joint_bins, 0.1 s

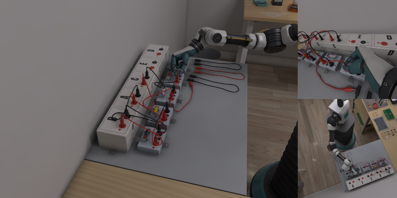R joints 23 42 82 60 -50 38, 600 -440 889, 39 62 -69, 85 -53 0, 0, tips 17 38 125, 16 54 126, 7 44 70, -10 40 62, -21 39 56. Torso joints 314. Base. Camera 1049 501 1576, -24 -74 -63, -95 33 -2

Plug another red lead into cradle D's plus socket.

130 128 124 133 126 121 0 128 126 129 128 129 128 128 128 127 128 128 128 128 128 128 128 128 128 128
